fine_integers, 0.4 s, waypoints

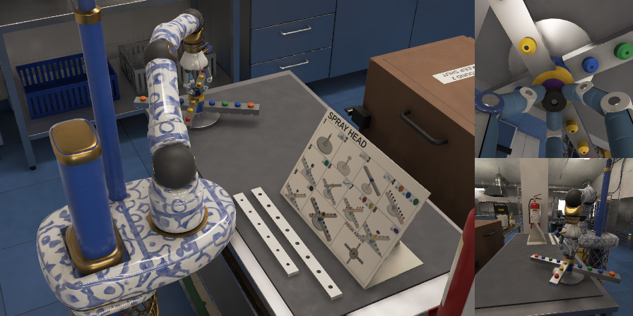R 336 551 129, 0 -2 -100, 6 -100 2, 20, tips 0 -18 146, 16 9 146, -15 9 146. Base. Camera -296 -1123 1206, 34 72 -61, 90 -43 0
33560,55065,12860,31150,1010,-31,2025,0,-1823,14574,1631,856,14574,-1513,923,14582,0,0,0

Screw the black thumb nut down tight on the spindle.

33532,55020,12938,31138,1068,-21,2730,0,-2176,14627,1920,1009,14639,-1871,1100,14639,-3,1,0
